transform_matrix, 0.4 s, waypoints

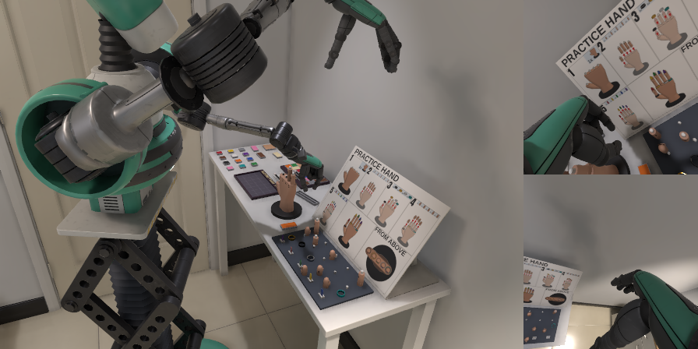R 491 14 630, 0 0 -100, 100 0 0, 96, tips 15 -12 123, 21 106 124, 4 106 125, -13 107 122, -28 104 102. L 446 333 163, 1 0 -100, -90 -44 -1, 8, tips 15 -30 124, 15 -63 126, 6 -43 74, -10 -40 66, -21 -39 59. Base. Camera 336 -772 792, -4 88 -47, 100 5 1
right matrix: 0.001 1.000 -0.003 0.491 1.000 -0.001 -0.002 0.014 -0.002 -0.003 -1.000 0.630; gripper: 0.096; thumb: 0.015 -0.012 0.123; index: 0.021 0.106 0.124; middle: 0.004 0.106 0.125; ring: -0.013 0.107 0.122; little: -0.028 0.104 0.102
left matrix: 0.436 -0.900 0.010 0.446 -0.900 -0.436 0.002 0.333 0.003 -0.009 -1.000 0.163; gripper: 0.008; thumb: 0.015 -0.030 0.124; index: 0.015 -0.063 0.126; middle: 0.006 -0.043 0.074; ring: -0.010 -0.040 0.066; little: -0.021 -0.039 0.059
base: 0.000 0.000 0.000

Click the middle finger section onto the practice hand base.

right matrix: 0.001 1.000 -0.003 0.491 1.000 -0.001 -0.002 0.013 -0.002 -0.003 -1.000 0.630
left matrix: 0.419 -0.908 0.001 0.476 -0.908 -0.419 0.000 0.293 0.000 -0.001 -1.000 0.105; thumb: 0.015 -0.031 0.124; index: 0.015 -0.063 0.125
